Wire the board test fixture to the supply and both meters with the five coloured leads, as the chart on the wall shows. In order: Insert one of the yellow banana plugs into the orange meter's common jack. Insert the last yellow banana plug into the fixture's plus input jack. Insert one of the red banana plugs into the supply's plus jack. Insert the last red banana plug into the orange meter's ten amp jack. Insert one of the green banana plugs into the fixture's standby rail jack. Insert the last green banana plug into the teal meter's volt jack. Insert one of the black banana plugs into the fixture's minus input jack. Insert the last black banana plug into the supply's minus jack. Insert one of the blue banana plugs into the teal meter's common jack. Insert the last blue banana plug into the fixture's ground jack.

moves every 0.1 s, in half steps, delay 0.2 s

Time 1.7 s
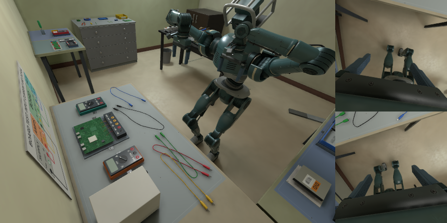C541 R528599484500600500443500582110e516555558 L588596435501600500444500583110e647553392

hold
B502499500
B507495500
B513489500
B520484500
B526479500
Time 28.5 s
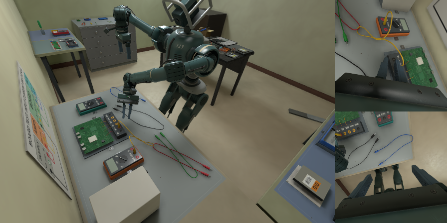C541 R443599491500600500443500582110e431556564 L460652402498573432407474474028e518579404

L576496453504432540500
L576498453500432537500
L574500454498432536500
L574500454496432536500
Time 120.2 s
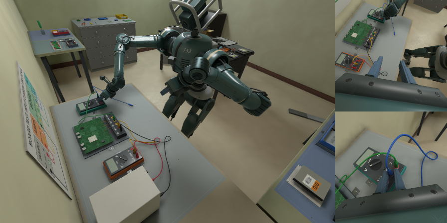C541 R399666463430570512517499599018e435589521 L507601399454576546571500570046e599593375

R516474497499500498500
R533454495496500495500
R548444495493502490528e500458511
R562460498484504468500
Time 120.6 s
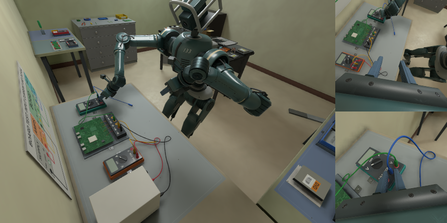C541 R403660462431572511517500599018e434586522 L507601399455576546571500570046e599593375

R571484498473504446500
R574500501466506436500
R574508501467508433500
R574512501470510430500
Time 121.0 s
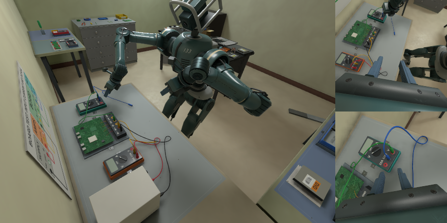C541 R418655461459591499522511597044e432582534 L507601399454576546571500570046e599593375

R574514501474510428500
R574514501476510428500
R572514502479510429500
R572516502482508427500
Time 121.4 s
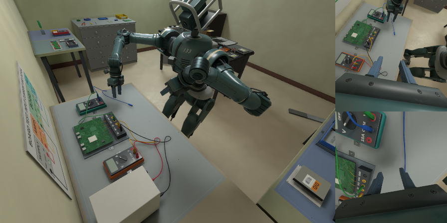C541 R432657461503598482535515593046e431588544 L507601399454576546571500570046e599593375

R571520503485508428500
R560534503488506440500
R543548504492504456500
R524546501496502476500
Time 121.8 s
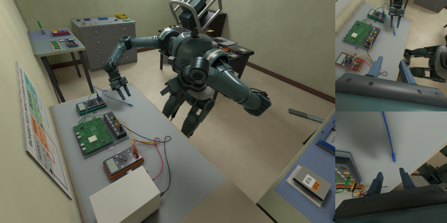C541 R449662462554578468547504588046e433604552 L507601399454576546571500570046e599593375

R509534501499500492500
R503520501
R500510500
hold
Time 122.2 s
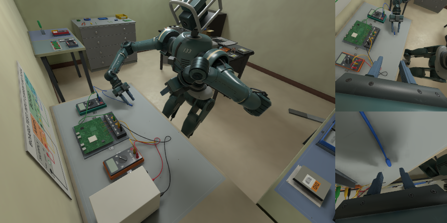C541 R452669462562571466548500588046e434610552 L507601399454576546571500570046e599593375

hold
R500500500
hold
R498502501500500500475
R494508502
R493516503
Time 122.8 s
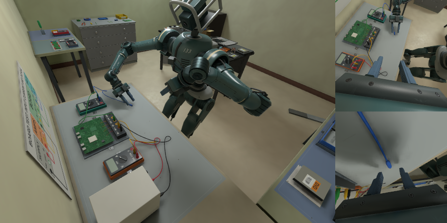C541 R452670462562571466548500588046e434610551 L507601399454576546571500570046e599593375

R494522502
R498524501
R500518500
R498510501
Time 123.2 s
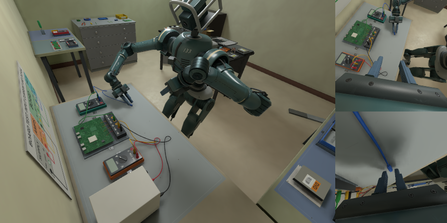C541 R451673463562571466548500588021e435612551 L507601399455576546571500570046e599593375

hold
R497506499
R498506501502500499479
hold
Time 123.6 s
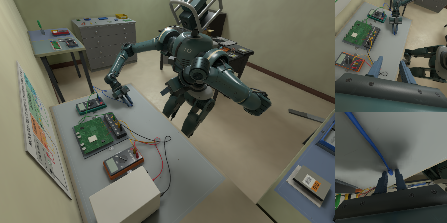C541 R451675463562570466548500588021e435613550 L507601399454576546571500570046e599593375

hold
R501506502
Re498494501
hold
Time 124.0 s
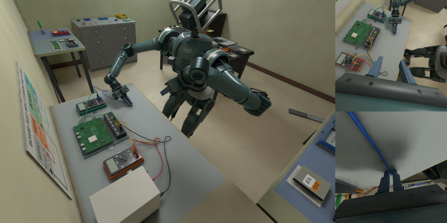C541 R450675462563570466548500588010e435613550 L507601399454576546571500570046e599593375

hold
hold
R502494504
R501478502501500502500
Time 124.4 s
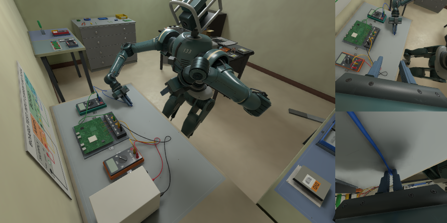C541 R450675462562570466548500588010e434612550 L507601399454576546571500570046e599594375

R496448495499500507500
R491426489497498514500
R479428472498494536500
R464440457498492557500
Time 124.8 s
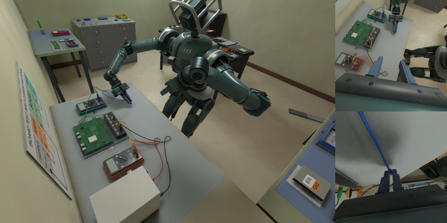C541 R450667462560573466548502588010e434609551 L507601399455576546571500570046e599594375

R458450448498488568500
R456458447502486571500e494430446
R456464447504486572500e501430435
R456464447508486570500
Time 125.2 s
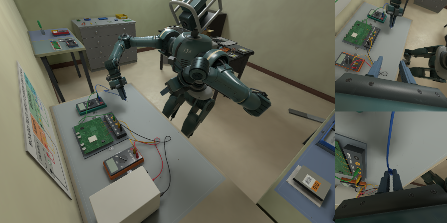C541 R442655453527591468535521591010e432596546 L507601399455576546571500570046e598594375

R455466450514484570500
R453466450518484568500
R456470451523486569500
R458474453526486567500
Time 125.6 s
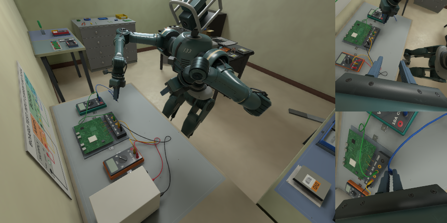C541 R432647441479595477511526596010e433582530 L507601399455576546571500570046e599593375

R461486454528488562500
R465504458527492554500
R478528474517496536500
R492548491509498516500
